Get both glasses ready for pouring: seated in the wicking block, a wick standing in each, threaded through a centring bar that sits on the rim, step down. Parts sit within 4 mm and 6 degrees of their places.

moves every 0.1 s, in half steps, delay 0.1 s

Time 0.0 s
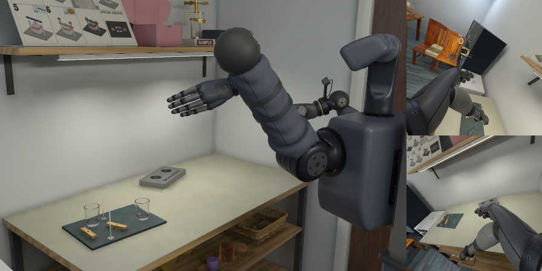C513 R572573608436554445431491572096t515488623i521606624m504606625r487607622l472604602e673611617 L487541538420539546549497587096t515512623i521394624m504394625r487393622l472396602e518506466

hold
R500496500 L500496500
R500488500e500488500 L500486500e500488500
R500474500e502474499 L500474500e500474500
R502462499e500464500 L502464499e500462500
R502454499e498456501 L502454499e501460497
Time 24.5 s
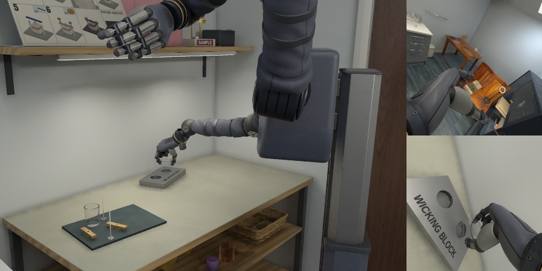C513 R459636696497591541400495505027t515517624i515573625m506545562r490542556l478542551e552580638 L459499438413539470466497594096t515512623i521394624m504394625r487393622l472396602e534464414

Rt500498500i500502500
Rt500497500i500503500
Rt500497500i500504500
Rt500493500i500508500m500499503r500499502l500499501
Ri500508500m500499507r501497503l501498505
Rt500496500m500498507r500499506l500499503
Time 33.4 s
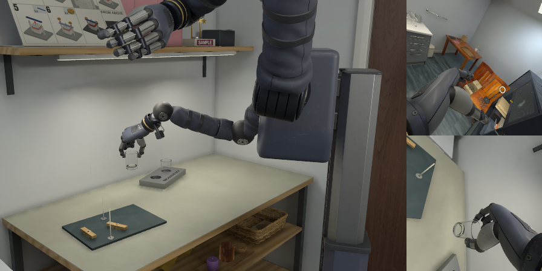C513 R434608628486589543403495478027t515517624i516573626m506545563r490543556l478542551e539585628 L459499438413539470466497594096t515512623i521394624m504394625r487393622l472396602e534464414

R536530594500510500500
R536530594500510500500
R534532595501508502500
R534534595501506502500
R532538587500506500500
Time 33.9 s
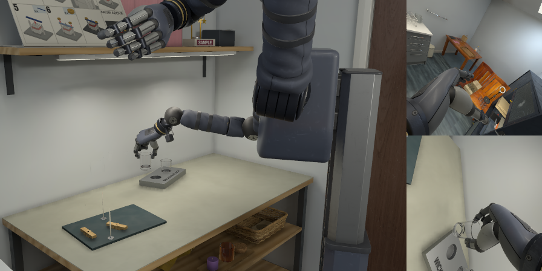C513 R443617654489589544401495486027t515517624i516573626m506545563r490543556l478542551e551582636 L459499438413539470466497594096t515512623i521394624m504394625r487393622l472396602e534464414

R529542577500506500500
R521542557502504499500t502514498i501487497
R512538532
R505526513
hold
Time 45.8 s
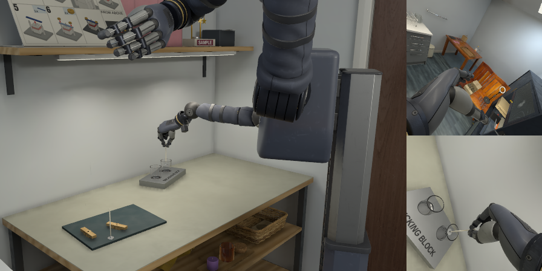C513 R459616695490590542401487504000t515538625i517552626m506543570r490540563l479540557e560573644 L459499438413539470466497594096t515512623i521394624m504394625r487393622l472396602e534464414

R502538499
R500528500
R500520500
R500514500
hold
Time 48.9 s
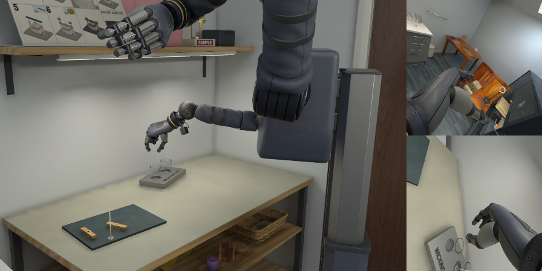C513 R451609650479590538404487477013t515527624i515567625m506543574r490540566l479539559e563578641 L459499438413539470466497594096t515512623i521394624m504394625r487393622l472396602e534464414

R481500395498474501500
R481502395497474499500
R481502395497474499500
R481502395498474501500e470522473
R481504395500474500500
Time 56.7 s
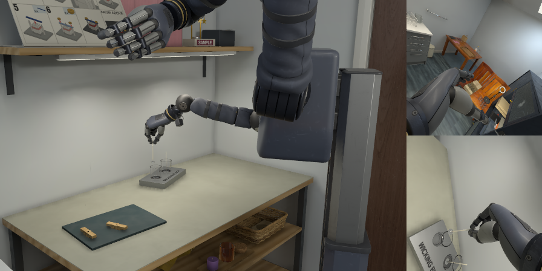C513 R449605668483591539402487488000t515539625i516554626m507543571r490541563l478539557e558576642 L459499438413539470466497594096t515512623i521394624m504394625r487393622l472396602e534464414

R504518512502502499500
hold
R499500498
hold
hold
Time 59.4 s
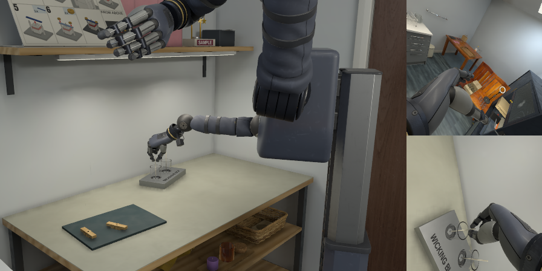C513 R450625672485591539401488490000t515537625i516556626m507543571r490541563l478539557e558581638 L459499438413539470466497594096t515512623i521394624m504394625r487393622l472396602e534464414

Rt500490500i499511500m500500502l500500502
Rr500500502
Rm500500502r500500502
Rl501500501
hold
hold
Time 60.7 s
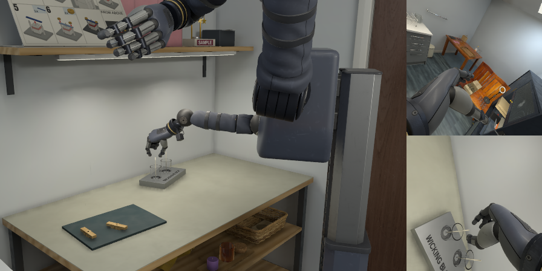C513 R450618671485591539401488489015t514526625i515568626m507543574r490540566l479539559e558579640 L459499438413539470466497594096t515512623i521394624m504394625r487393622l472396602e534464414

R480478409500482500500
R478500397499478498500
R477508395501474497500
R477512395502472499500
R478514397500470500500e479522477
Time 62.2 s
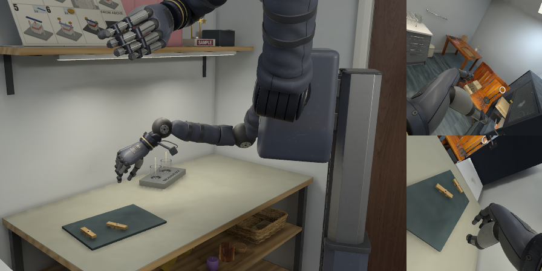C513 R432621591463590522437493423015t514526625i515568626m507543574r490540566l479539559e538587624 L459499438413538470466497594096t515512623i521394624m504394625r487393622l472396602e534464414

R478528401500474500500
R479536407502476499500
R483550423500480500500
R488560443500484500500
R492556468
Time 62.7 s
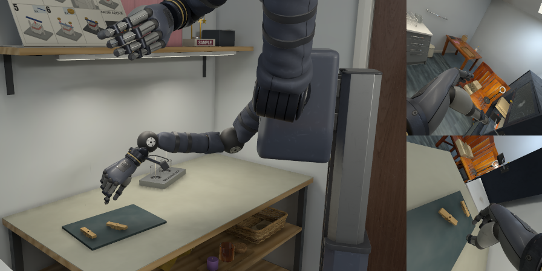C513 R426630565460591514456494410015t514526625i515568626m507543574r490540566l479539559e527589612 L459499438413539470466497594096t515512623i521394624m504394625r487393622l472396602e534464414

R498542488500496500500
R501522497
hold
hold
hold
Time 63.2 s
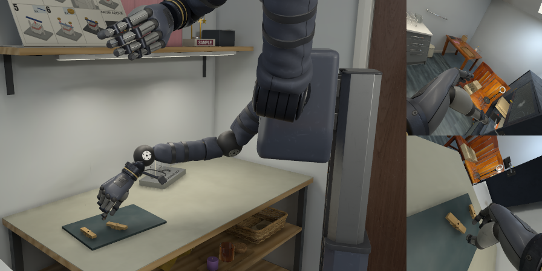C513 R425639561459591512460494408015t514526625i515568626m507543574r490540566l479539559e525591607 L459499438413539470466497594096t515512623i521394624m504394625r487393622l472396602e534464414

R503514501
R504528503500502500500
R503532501
R502528499
R502518499
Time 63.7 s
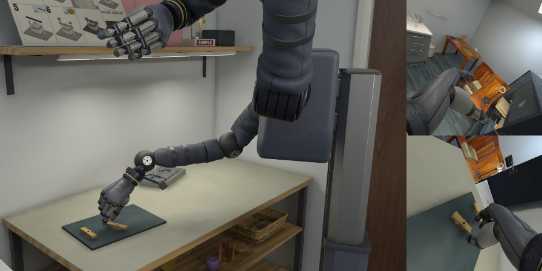C513 R426645561459591512459494409015t514526625i515568626m507543574r490540566l479539559e526592606 L459499438413539470466497594096t515512623i521394624m504394625r487393622l472396602e534464414

hold
hold
Rt500505500i500495500
Rt500506500i500494500
Rt500506500i500494500
Rt501505500i501493500
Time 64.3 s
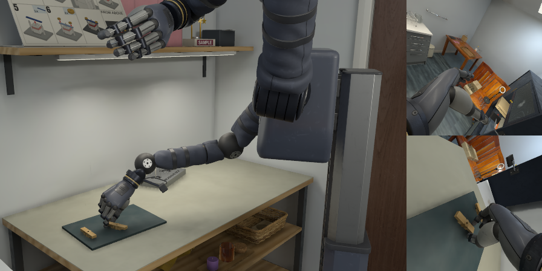C513 R426646561459591512459494409009t515530625i515564626m507543574r490540566l479539559e526592605 L459499438413539470466497594096t515512623i521394624m504394625r487393622l472396602e534464414

Rt501505500i501494500
Rt500505500
Rt500504498i500495498
Rt500508497i501491497m500500497r500500497l500500498
Rt501509496i502490496
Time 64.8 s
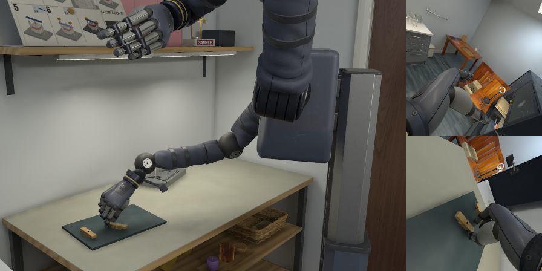C513 R426646561459591512459494409004t515533625i515560626m507543574r490540566l479539559e526592606 L459499438413539470466497594096t515512623i521394624m504394625r487393622l472396602e534464414

Rt501510497m500500497r500500497l501500497
Rm500500497r500500497
R500500500m500500497r500500497l501501498
Rm500500497r500500497l500500498
R500496500
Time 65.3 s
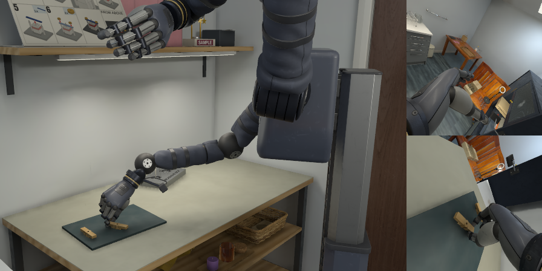C513 R426646561459591512459494409003t515533624i516559625m507544569r490540561l479540555e526592606 L459499438413539470466497594096t515512623i521394624m504394625r487393622l472396602e534464414

R500480500m500500497r500500497l500500498
R500460504500502500500
R505438518500508500500
R511426537498516501500t502510498m500500497r500501498l500501498
R517430563498522501500
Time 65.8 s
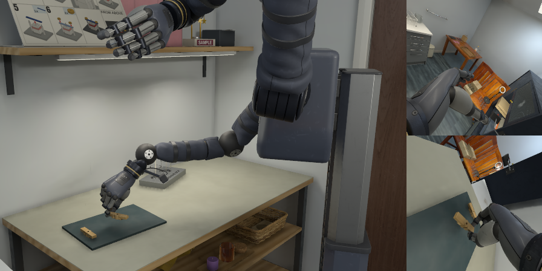C513 R426636564460590514456494411003t515533624i516559625m507544566r491540558l479540553e527591609 L459499438413539470466497594096t515512623i521394624m504394625r487393622l472396602e534464414

R521442584500526500500e537496541
R524458598500528500500m500501499r499502499l500501499
R524472602499530498500
R525480604499532498500
R525482604500534500500
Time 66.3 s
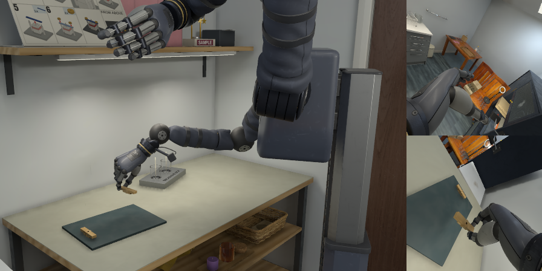C513 R432623588465591523434493425004t515533625i516559625m507545563r490542556l478542551e537590620 L459499438413539470466497594096t515512623i521394624m504394625r487393622l472396602e534464414

R525484604500538500500
R525484604500538500500
R524484602500538500500
R523484601502538499500
R522486599502538499500
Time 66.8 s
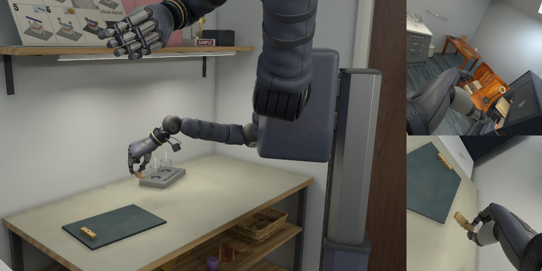C513 R439619617474591533412493452004t515533625i516559625m507545563r490542556l478542551e548588629 L459499438413539470466497594096t515512623i521394624m504394625r487393622l472396602e534464414

R524488598500538500500
R524486598500538500500
R523486601500538500500
R522486603500538500500e508496507
R525488604502536499500
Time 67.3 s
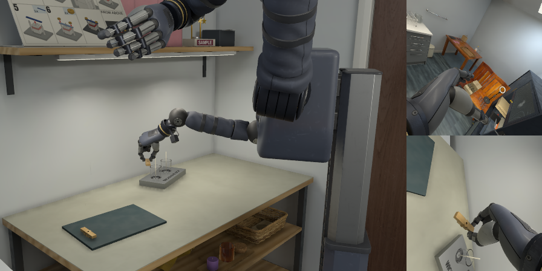C513 R446615645487591539401492486004t515533625i516559625m507545563r490542556l478542551e554585633 L459499438413539470466497594096t515512623i521394624m504394625r487393622l472396602e534464414

R526488606502536499500
R524488607500536500500
R524488607500534500500
R524488607500532500500
R524490607500528500500
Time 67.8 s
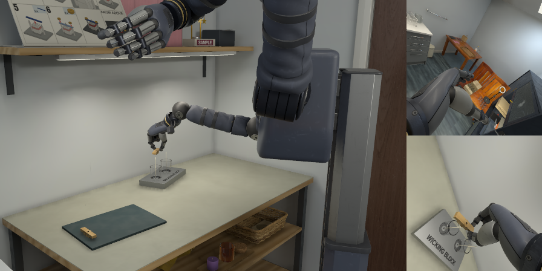C513 R453612674501591541402493519004t515533625i516559625m507545563r490542556l478542551e554582636 L459499438413539470466497594096t515512623i521394624m504394625r487393622l472396602e534464414

R525494604500526500500
R525502600502522499500
R522510590502518499500
R515518562
R509522534500504500500
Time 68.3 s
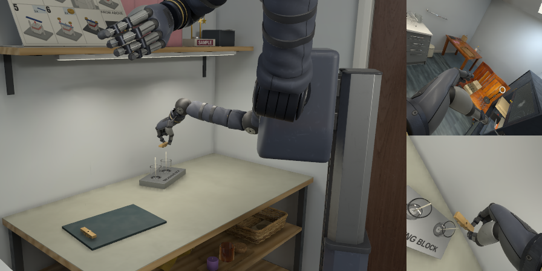C513 R460613700510591539408494539004t515533625i516559625m507545563r490542556l478542551e550577639 L459499438413539470466497594096t515512623i521394624m504394625r487393622l472396602e534464414

R504516512
R501506502
R499500498503500501500
hold
hold
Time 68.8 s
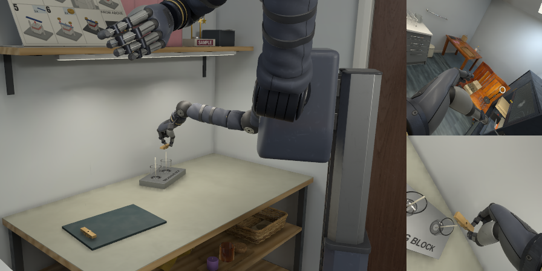C513 R461616703510591540409493540004t515533625i516559625m507545563r490542556l478542551e549577639 L459499438413539470466497594096t515512623i521394624m504394625r487393622l472396602e534464414

R504510498498498496500
R505522497499498494500
R504530498
R500532500
R500534500
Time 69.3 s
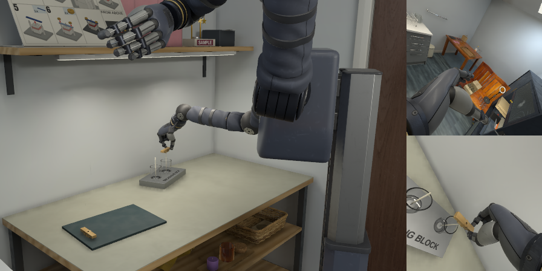C513 R461620703512591540408496539004t515533625i516559625m507545563r490542556l478542551e549577639 L459499438413539470466497594096t515512623i521394624m504394625r487393622l472396602e534464414

R499532498
R501530497
R502524499
R500514500
R500504500
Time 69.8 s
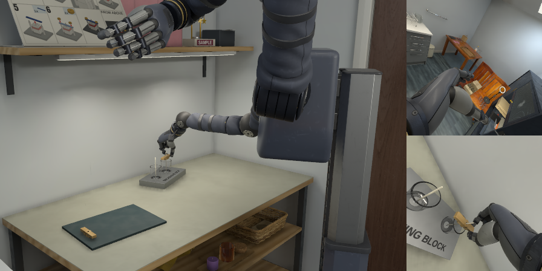C513 R461628703512591540408496539004t515533625i516559625m507545563r490542556l478542551e548579637 L459499438413539470466497594096t515512623i521394624m504394625r487393622l472396602e534464414

hold
hold
R501502502499500498500t502510497i500492498r500501500
R501508502
R500510500499500498500
R500508500
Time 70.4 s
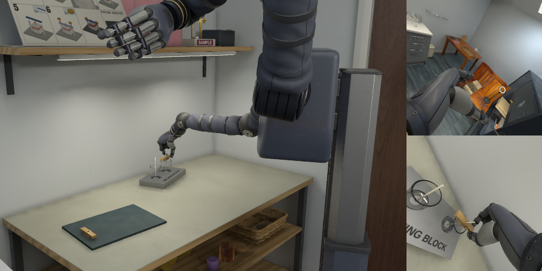C513 R461629703513591539408496539004t516534624i515560626m507545563r490543556l478542551e547579637 L459499438413539470466497594096t515512623i521394624m504394625r487393622l472396602e534464414

R500504500i502490497
hold
hold
R500488500
R500478500
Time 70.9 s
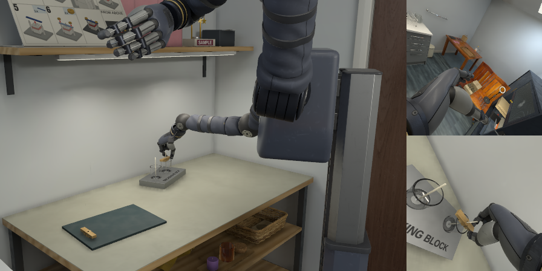C513 R461630703514591539408497539003t516534624i516560626m507545563r490543556l478542551e546579636 L459499438413539470466497594096t515512623i521394624m504394625r487393622l472396602e534464414

R500482500
hold
hold
hold
R503502501501490502500
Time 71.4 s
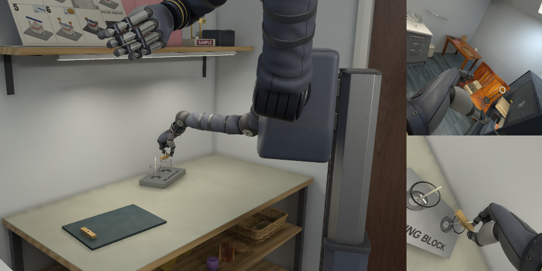C513 R461627703514591539408497539003t516534624i516560626m507545563r490543556l478542551e547579637 L459499438413539470466497594096t515512623i521394624m504394625r487393622l472396602e534464414

R504504500502482504500
R504508500501486502500t500509497
R502510499
R499512498
R497510499
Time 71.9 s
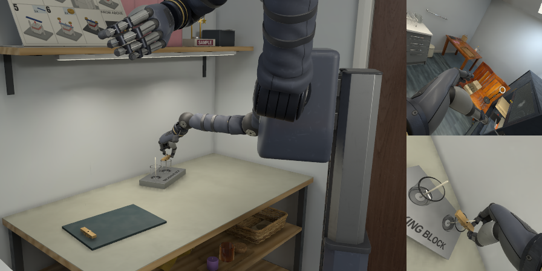C513 R462629703509591541405496531003t516534624i516560626m507545563r490543556l478542551e550579638 L459499438413538470466497594096t515512623i521394624m504394625r487393622l472396602e534464414

R497506499
hold
R502500499
hold
Rt500507498i501492498
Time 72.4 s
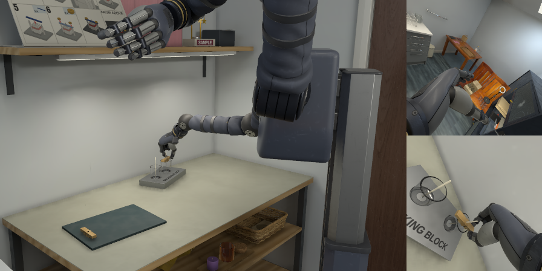C513 R462630703509591541405496531003t516534624i516560626m507545563r490543556l478542551e549579637 L459499438413539470466497594096t515512623i521394624m504394625r487393622l472396602e534464414

Rt500502499i500497499
Rt500499500i500501500
Rt500498500i500502500
Rt500497500i500503500
Rt500496500i499504500
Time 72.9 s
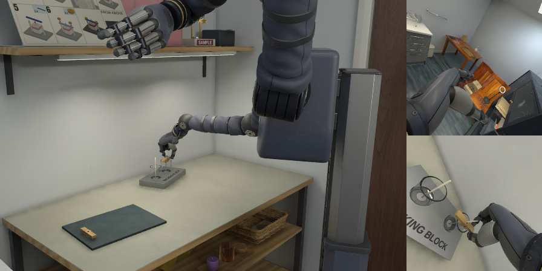C513 R462630703509591541405496531007t516532624i516562626m507545563r490543556l478542551e549579637 L459499438413539470466497594096t515512623i521394624m504394625r487393622l472396602e534464414

Rt500494500i499507499m500499505r500499502l500498504
Ri500505499m500499504r500498506l500499503
Ri500503500m499499508r500499504l501498506
Rm499500506l501499504
R500496500m500500506r500500502l500500503
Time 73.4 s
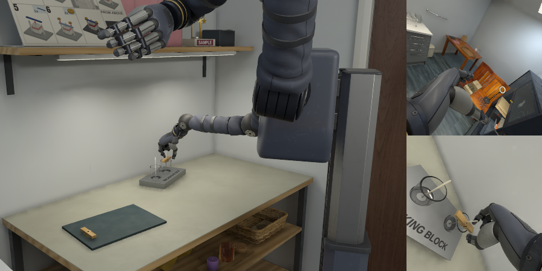C513 R462630703509591541405496531015t515526624i515569626m506543569r490541561l478540556e549579637 L459499438413539470466497594096t515512623i521394624m504394625r487393622l472396602e534464414

R500480500m500500502l500500502
R497464495500498500500m500500502r500500502
R490456467500494500500r500500502
R478458437500490500500r500500502l501500501
R471472414500488500500r500500502
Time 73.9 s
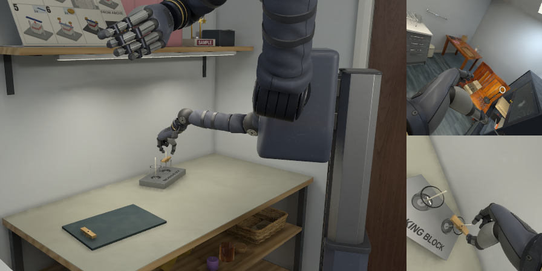C513 R460623698508591541404496528015t515526624i515569626m506543574r490541564l478539558e551578639 L459499438413539470466497594096t515512623i521394624m504394625r487393622l472396602e534464414

R466486400500484500500
R464498397500482500500r500499501l500500501
R461502396500482500500r500499501
R464504397500480500500
R464504397498478501500
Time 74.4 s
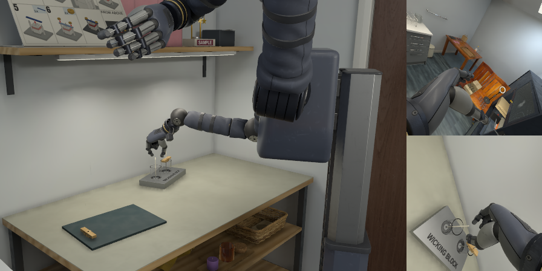C513 R450620671501591542401495512016t515526624i515569626m506543574r490540566l479539560e552583634 L459499438413539470466497594096t515512623i521394624m504394625r487393622l472396602e534464414

R464504397501476502500
R464506397501476502500
R464506397500476500500
R464506397500476500500
R464506397500474500500
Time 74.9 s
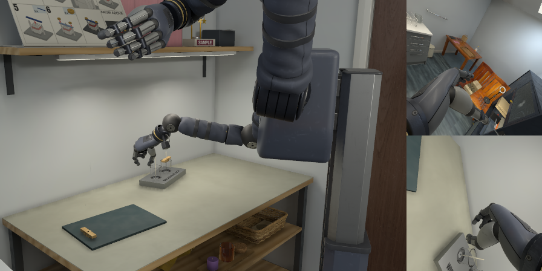C513 R440622643491590542401495490016t515526624i515569626m506543574r490540566l479539560e548588628 L459499438413539470466497594096t515512623i521394624m504394625r487393622l472396602e534464414

R465506399501474502500
R465506399499474503500
R465508399500474500500
R465508399500474500500
R464508397501474502500
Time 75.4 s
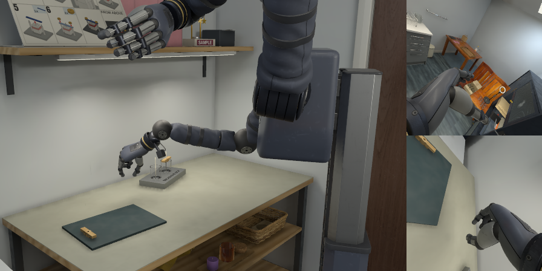C513 R431624615481590539406494466016t515526624i515569626m506543574r490540566l479539560e540591620 L459499438413539470466497594096t515512623i521394624m504394625r487393622l472396602e534464414

R464510397501474502500
R465508399500476500500
R465510399498478501500
R465510399498478501500
R465510399500478500500
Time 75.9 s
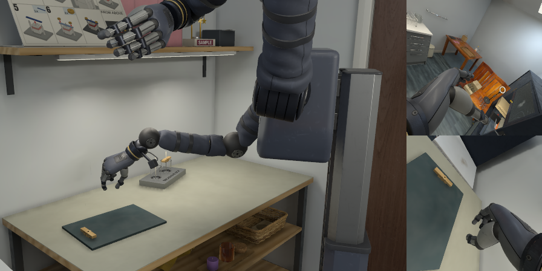C513 R421626586472590534416494446016t515526624i515569626m506543574r490540566l479539560e530592610 L459499438413539470466497594096t515512623i521394624m504394625r487393622l472396602e534464414

R464510397501480502500
R465514399501482502500
R466520400500484500500
R469530410500486500500
R473538426498490501500
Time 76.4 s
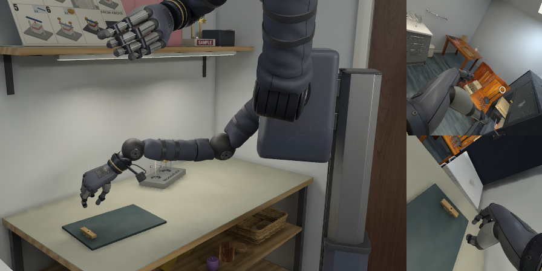C513 R411631559466589529427494432016t515526624i515569626m506543574r490540566l479539560e518590595 L459499438413539470466497594096t515512623i521394624m504394625r487393622l472396602e534464414

R482540453498494501500
R492534477
R499520494
R502508499
hold
